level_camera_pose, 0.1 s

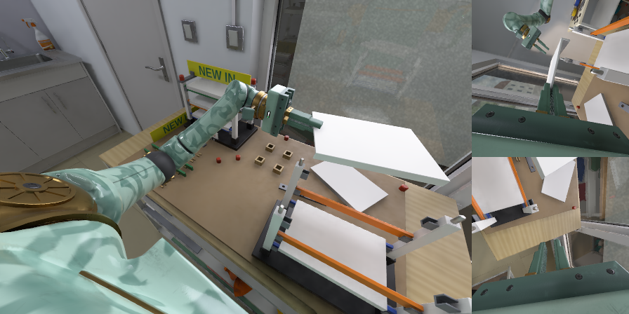R 445 207 88, 24 91 35, 50 -42 76, 16. L 180 228 327, 82 5 -57, -5 100 1, 3. Base. Head 34 45. Camera 560, 0 71 71, 100 0 0
R611552272524591535550458576016 L545557332582505443495600501003 B500500500 E500500

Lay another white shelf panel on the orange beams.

L541557323576503435497600501000
